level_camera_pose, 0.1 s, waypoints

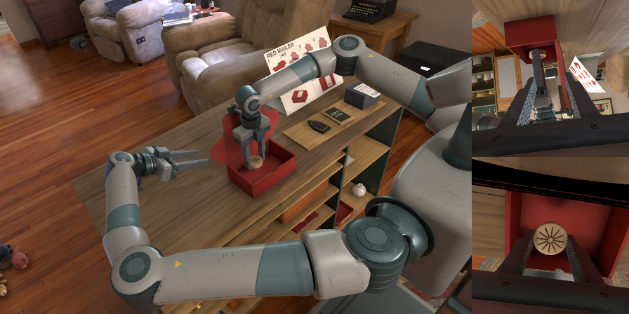R -10 772 837, 1 100 0, 78 -1 63, 55. L -188 659 747, 69 45 57, -63 0 77, 51. Base. Camera 863, -7 66 74, 99 10 0
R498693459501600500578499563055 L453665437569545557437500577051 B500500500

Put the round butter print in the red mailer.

R496711458500600501577499563046 B500501500
